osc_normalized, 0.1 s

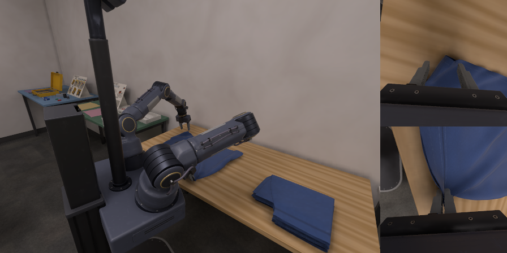R 329 -5 822, 39 10 -91, 88 23 41, 3. L 636 494 859, 24 6 -97, 44 -90 6, 56. Base. Camera -169 -654 1458, 55 74 -38, 81 -59 2

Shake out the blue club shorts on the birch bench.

[0.000, 0.000, 0.000, 0.000, 0.000, 0.000, 1.00, -0.005, -0.003, -0.022, 0.000, 0.000, 0.000, -0.02, 0.000, 0.000, 0.000]
